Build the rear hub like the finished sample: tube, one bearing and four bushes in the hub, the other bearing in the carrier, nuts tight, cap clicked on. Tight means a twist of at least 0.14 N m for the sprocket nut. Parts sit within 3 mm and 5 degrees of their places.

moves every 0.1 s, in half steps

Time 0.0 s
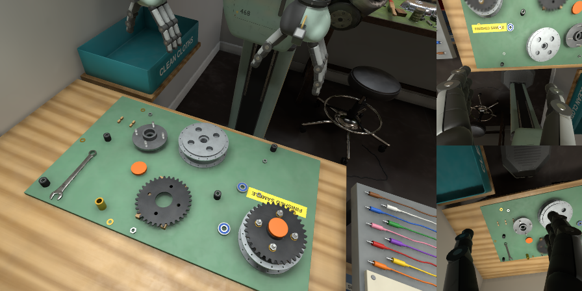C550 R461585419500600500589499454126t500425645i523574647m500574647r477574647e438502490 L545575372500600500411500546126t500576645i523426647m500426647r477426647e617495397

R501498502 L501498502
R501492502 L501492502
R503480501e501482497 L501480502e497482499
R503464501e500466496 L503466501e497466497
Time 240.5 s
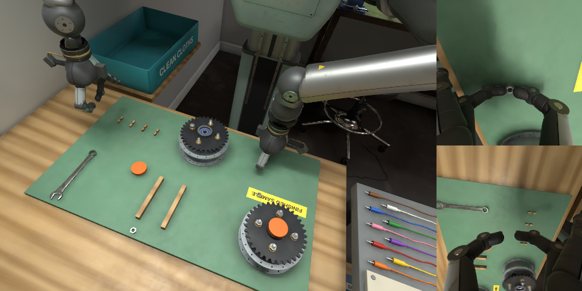C550 R425621384501600500516500599016t500482628i523602629m500516631r477600631e411526451 L551653366500600500447500415009t500515628i523401632m500489630r477402633e604541335

Li500506505r500506505
Li500507505r500507505
L501498502r500504503
L501492502
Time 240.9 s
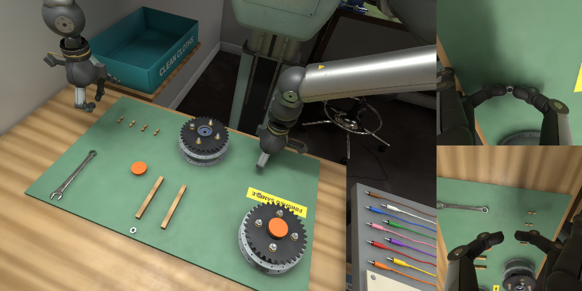C550 R425621384501600500516500599016t500482628i523602629m500516631r477600631e411526451 L551653367500600500447500415008t500515628i523406636m500489630r477409639e604541335

L500484500i500507504r500502501
L502470499i500507504m500504499r500501500
L494456501i500507504
L466446508500502500500t500497499i500506503r500503502e468462502
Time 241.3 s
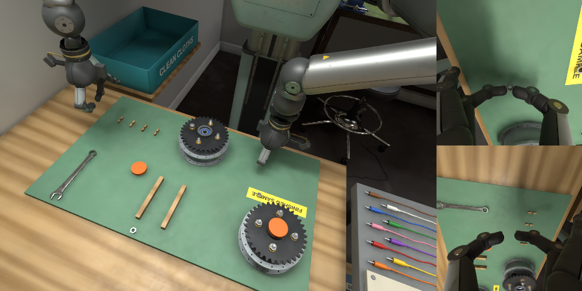C550 R425621384501600500516500599016t500482628i523602629m500516631r477600631e411526451 L550647366500600500447500415007t500514628i523413641m500489630r477411639e604537335

L433446513500506500500m500504498r500505503e436464506
Re501494493 L414448515500508500500e422470513
L404450518500508500500e413470518
L404454518500508500500
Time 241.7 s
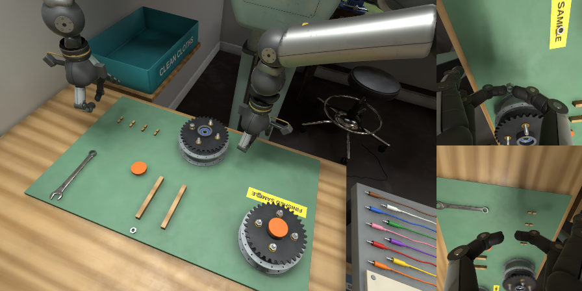C550 R425621384501600500516500599016t500482628i523602629m500516631r477600631e411525451 L532635369500600500443500418007t500514629i523417642m500489630r477415642e588529338

L409456518500508500500m500505498r500502501
L418458515501508502500
L433468513501506502500
L460488508498504501500
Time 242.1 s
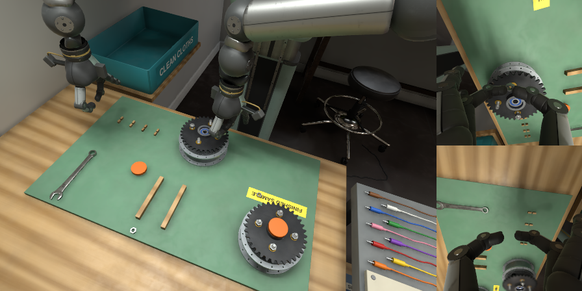C550 R425621384501600500516500599016t500482628i523602629m500516631r477600631e411526451 L514627373500600500438500421007t500514629i523417642m500489631r477417643e574525343

L484504503
hold
L504502500501500502500
hold
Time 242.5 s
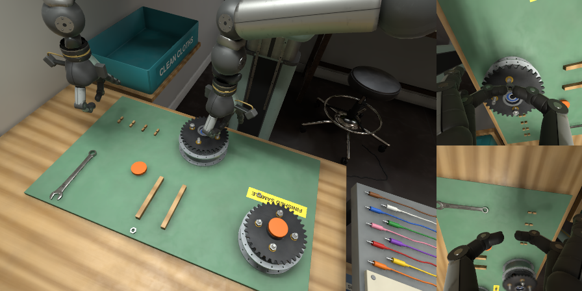C550 R425621384501600500516500599016t500482628i523602629m500516631r477600631e411526451 L512628373500600500438500422007t500514629i523417642m500489631r477417643e572526344

hold
hold
hold
hold
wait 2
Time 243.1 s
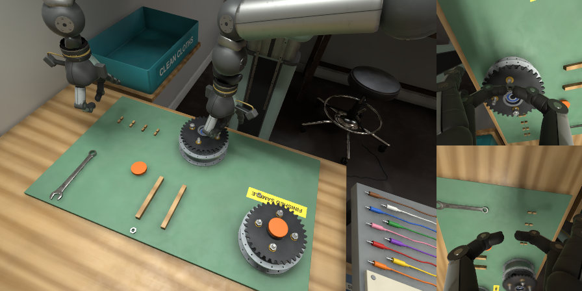C550 R425621384501600500516500599016t500482628i523602629m500516631r477600631e411526451 L512628373500600500438500422007t500514629i523417642m500489631r477417643e572526343

L503504501
L504508503
L504508503
L503508501
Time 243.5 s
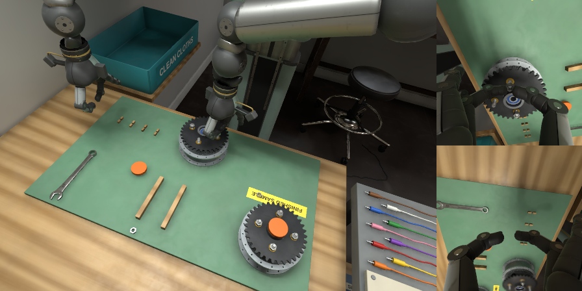C550 R425621384501600500516500599016t500482628i523602629m500516631r477600631e411526451 L512630373500600500438500422007t500514629i523417642m500489631r477417643e572527343

L503512501
L503514501
L503508501
hold
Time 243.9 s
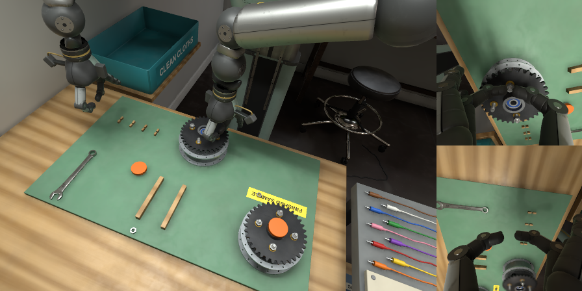C550 R425621384501600500516500599016t500482628i523602629m500516631r477600631e411526451 L512632373500600500438500422007t500514629i523417642m500489631r477417643e571528343

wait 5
L503496501t500498499m500503499
Lt500500499m500501500
Lt500501500m500499500
hold
Lt500502500m500498499
Lt500503500i500490495m500495500r500491494
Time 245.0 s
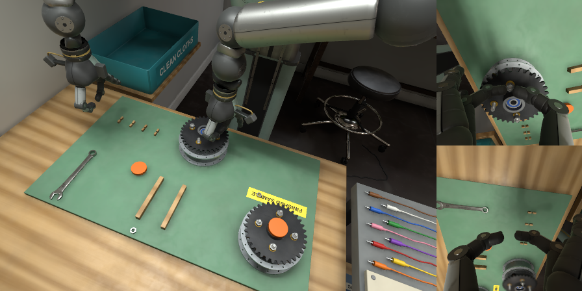C550 R425621384501600500516500599016t500482628i523602629m500516631r477600631e411526451 L512632373500600500438500422009t500515629i523417642m500489631r477417643e571528343

Li500488493m500496500r500487491
Li500487491r500487491
L504496503i500489492r500489492
L504484503i500492494
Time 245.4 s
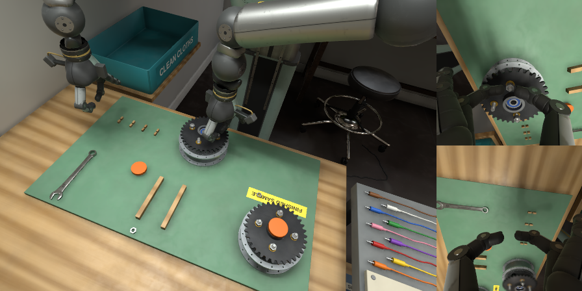C550 R425621384501600500516500599016t500482628i523602629m500516631r477600631e411526451 L512632373500600500438500422015t500517629i523403634m500485631r477403633e571528343

L505474497i500495496r500495496
L525486474500504500500
L547506450500506500500m500499500e549494481
L559522434500508500500t500501500i500499499e560502477
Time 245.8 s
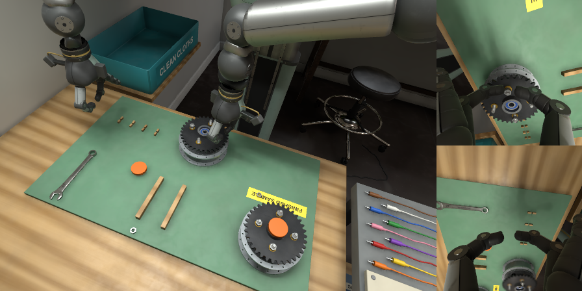C550 R425621384501600500516500599016t500482628i523602629m500516631r477600631e411525451 L517629368500600500436500423015t500517629i523399630m500485631r477398630e578526341

R504498500 L563530429500508500500e564504480
L564534431500508500500i500498498e563510483
L562532430500508500500
L562534430500508500500
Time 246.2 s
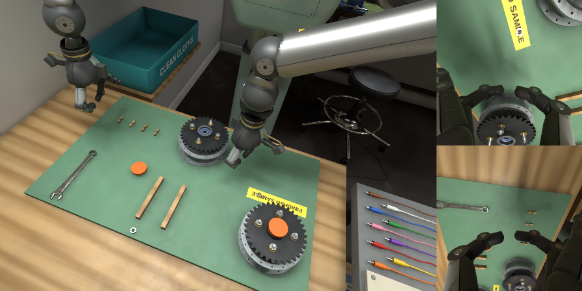C550 R425620384501600500516500599016t500482628i523602629m500516631r477600631e411525451 L530636352500600500431500428017t500518628i523399631m500484631r477398629e592527337

L562534432500508500500
L558530436498508501500
L550528447498506501500
L531526467500504500500
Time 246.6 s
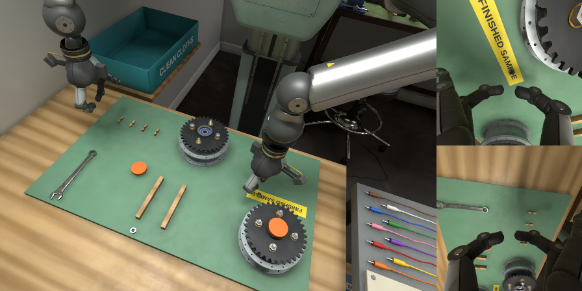C550 R425621384501600500516500599016t500482628i523602629m500516631r477600631e411525451 L542644338500600500427500432017t500518628i523399631m500484631r477398629e603530336

L514526489
L504516498
hold
hold
